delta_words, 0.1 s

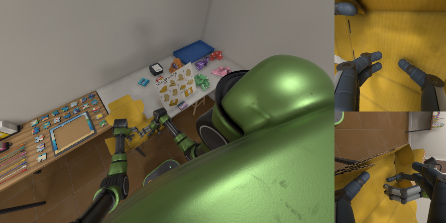R -172 848 285, -69 53 -49, -44 -85 -31, 79, tips 0 -48 146, 12 48 147, -12 48 147. L -267 896 316, 36 89 26, -73 45 -51, 30, tips 0 24 145, 12 -23 147, -12 -23 147. Base. Camera 925, 0 86 51, 100 0 0

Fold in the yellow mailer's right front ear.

R up 3 away 17 tipaway 0 open 1t500500500i500501500m500500500 L left 1 down 11 near 2 tipaway 0 open 27t500526503i500500500m500500500 B500500500
